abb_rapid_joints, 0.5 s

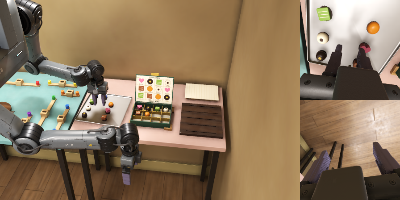R joints 29 -8 -12 66 -9 -96 23, 575 -96 81, 0 0 -100, 0 -100 0, 94. L joints -20 15 -8 121 57 -104 53, 290 316 66, 1 0 -100, 100 10 1, 34. Torso joints 542. Base. Camera 844 -916 1131, -18 76 -62, 97 23 0
T_ROB_R: MoveAbsJ [28.7,-7.6,-11.6,66.0,-9.4,-95.7,23.2], vmax, fine, tool0;
T_ROB_R: g_MoveTo 94.0;
T_ROB_L: MoveAbsJ [-20.1,15.5,-8.2,120.6,56.7,-103.7,53.0], vmax, fine, tool0;
T_ROB_L: g_MoveTo 34.4;
Set_torso [542.4];
Set_base [0.0,0.0,0.0];

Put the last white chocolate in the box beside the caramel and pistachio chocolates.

T_ROB_R: MoveAbsJ [28.7,-7.6,-11.7,66.0,-9.3,-95.6,23.2], vmax, fine, tool0;
T_ROB_L: MoveAbsJ [-31.9,13.8,-7.3,128.4,60.1,-98.9,49.4], vmax, fine, tool0;
Set_base [0.1,0.1,0.0];
